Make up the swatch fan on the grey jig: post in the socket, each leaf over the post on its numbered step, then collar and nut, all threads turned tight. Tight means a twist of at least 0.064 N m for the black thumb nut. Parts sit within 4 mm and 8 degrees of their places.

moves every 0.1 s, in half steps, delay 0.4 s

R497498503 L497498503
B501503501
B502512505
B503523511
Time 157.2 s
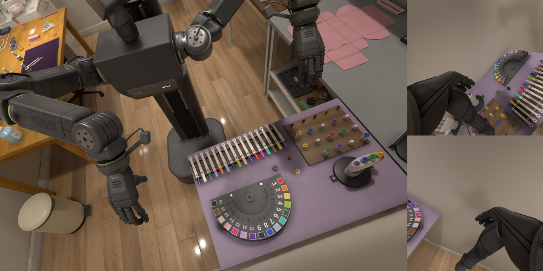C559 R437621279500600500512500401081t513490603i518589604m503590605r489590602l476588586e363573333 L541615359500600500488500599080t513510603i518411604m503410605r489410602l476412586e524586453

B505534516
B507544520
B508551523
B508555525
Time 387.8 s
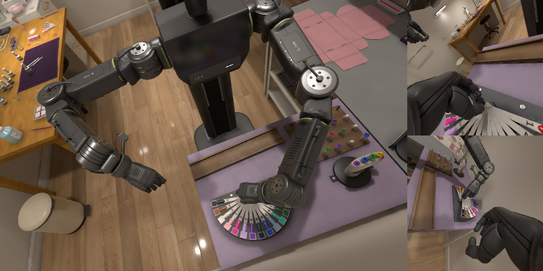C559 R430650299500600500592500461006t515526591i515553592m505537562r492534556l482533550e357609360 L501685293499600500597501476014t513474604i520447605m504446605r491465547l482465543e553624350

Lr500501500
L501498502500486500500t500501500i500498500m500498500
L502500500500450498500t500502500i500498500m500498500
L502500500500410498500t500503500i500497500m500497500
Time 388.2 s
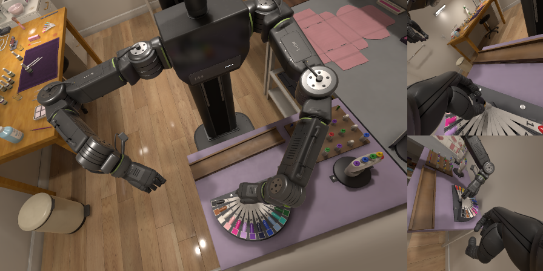C559 R430650299500600500592500461006t515526591i515553592m505537562r492534556l482533550e357609360 L501685293500600500597501476015t513475604i520447605m504446605r491464547l482465543e552624350

L503498503498382500500t500504500i500496500m500497500r500501502l500501503e581444529
L501496504498376501500r500501505e548398512
L499496506497392503500t500502500m501499500r500501504l500501505
L499496506499414504500m501499500e470382488
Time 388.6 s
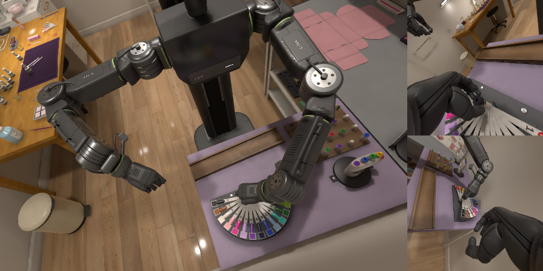C559 R430650299500600500592500461006t515526591i515553592m505537562r492534556l482533550e357609360 L501685292501600500600499493020t513477604i520444605m504443605r491465547l482465543e556623351

L500496506499430504500t500501500r500500502e459406490
L500498506501436502500l500500501e475456494
L500500506501424502500r500500502l500500501e508516502
L501498502500398502500r500500502
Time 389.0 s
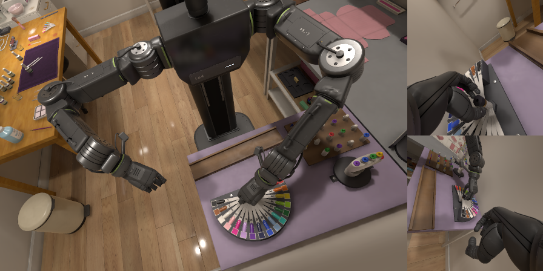C559 R430650299500600500592500461006t515526591i515553592m505537562r492534556l482533550e357609360 L501685292502600500577499563027t513480604i520441605m505441605r492466552l482467547e563604353

L503494497496378501500l501500501e496574491
L501494494494366500500r500500502
Re500498498 L499496498496364499500r500500501e435546473
L500498502498364500500i500501500l500501501e402508464
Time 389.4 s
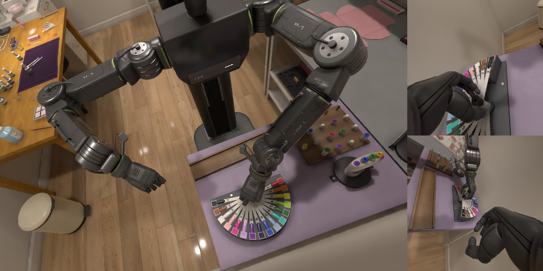C559 R430650299500600500592500461006t515526591i515553592m505537562r492534556l482533550e357609360 L501685294501600502541498591027t513481604i520441605m505440605r492466554l482467549e562602353

Re500502498 L499498504498394500500t500496500i500505500m500505500e404482471
L501496502499438498500e434472483
Lt500496500i500505500m500505500
Lt500496500i500505500m500505500e482482497
